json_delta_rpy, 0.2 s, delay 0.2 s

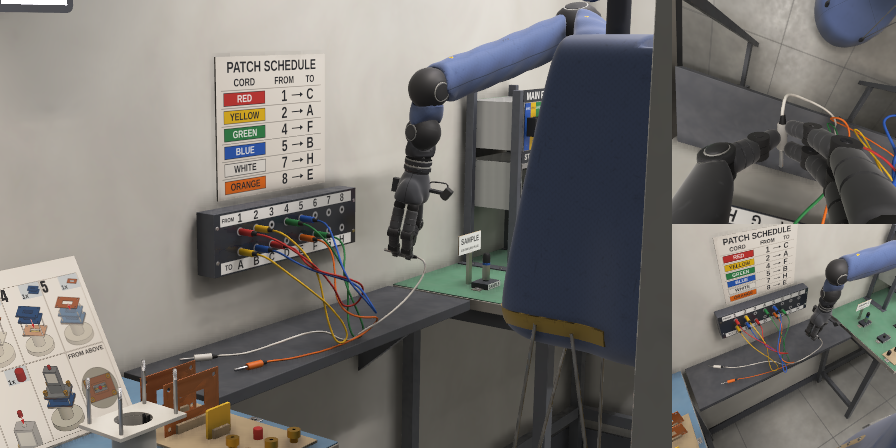R 639 -277 1002, 16 1 -99, -25 97 -4, 4, tips 0 -16 176, 15 11 178, -15 11 177. Base. Camera -635 1636 1481, 60 -78 -18, -79 -61 0

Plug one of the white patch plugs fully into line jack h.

{"arm": {"position": {"x": 43.3, "y": -12.6, "z": 13.4}, "rotation": {"roll": 0.3, "pitch": 3.0, "yaw": -4.6}, "grip": 0.00}, "base": {"forward": 0.0, "left": -0.1, "turn_left": 0.0}}
